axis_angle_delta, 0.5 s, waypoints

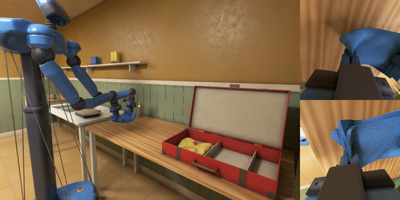R 431 210 918, 13 16 -98, 65 74 21, 10. L 545 339 920, -7 -13 -99, -66 -74 14, 9. Base. Camera 614 -1194 1308, 8 98 -16, 100 -8 0

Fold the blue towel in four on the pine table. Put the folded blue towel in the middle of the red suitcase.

right position: 0.0 0.0 4.8; rotation: -0.70 0.71 -0.09 0.3; gripper: 0.5
left position: 0.0 0.0 4.9; rotation: 0.82 -0.53 -0.21 0.2; gripper: 0.6
